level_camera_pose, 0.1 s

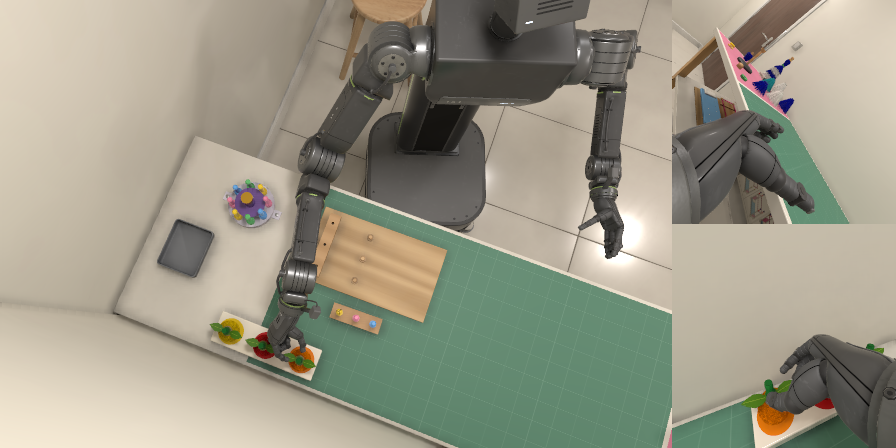R -119 1274 -32, 34 70 -63, -87 -2 -49, 18, tips 12 18 105, 12 60 105, 6 36 62, -8 35 54, -18 33 50. L 628 1307 241, -66 -10 -74, -74 -8 67, 81, tips 13 10 103, 18 -89 104, 3 -89 105, -11 -90 102, -24 -88 86. Base. Camera 1384, -2 98 21, 100 2 0
R470818242534570437413498451018t500500500i500500500m500500500r500500500l500500500 L657827310434490426426492567081t500500500i500500500m500500500r500500500l500500500 B500500500

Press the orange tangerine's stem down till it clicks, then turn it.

R465806251534570437413498450018l500501500
